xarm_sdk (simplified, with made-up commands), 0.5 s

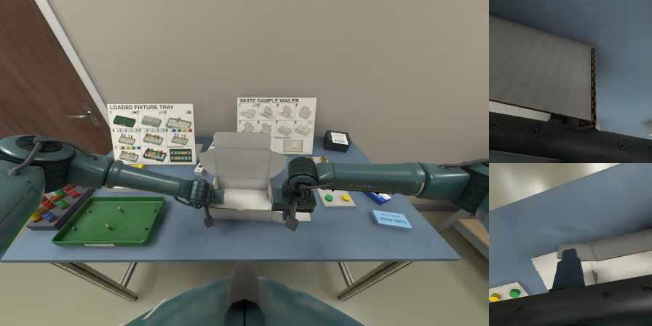R 400 -133 95, 11 -1 -99, 7 100 -1, 0. L 519 125 21, 52 -2 -86, 1 100 -2, 10. Base. Head 0 40. Camera 112 -1 557, 77 0 -64, 0 -100 0
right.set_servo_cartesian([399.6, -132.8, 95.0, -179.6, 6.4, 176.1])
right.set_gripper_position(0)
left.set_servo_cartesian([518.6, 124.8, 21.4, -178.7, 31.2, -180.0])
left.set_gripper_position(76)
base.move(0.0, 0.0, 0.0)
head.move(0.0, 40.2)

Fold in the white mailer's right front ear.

right.set_servo_cartesian([425.2, -142.5, 36.4, -179.7, 4.8, 176.1])
left.set_servo_cartesian([518.5, 129.0, 10.2, -179.3, 32.7, -180.4])
left.set_gripper_position(3)
